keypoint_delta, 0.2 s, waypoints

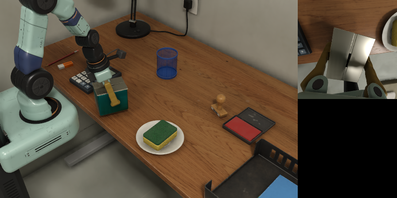R -134 699 896, 22 97 8, 35 0 -94, 76. Camera 783, -1 63 78, 100 1 0

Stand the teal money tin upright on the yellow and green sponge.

R521474481501500486498500519
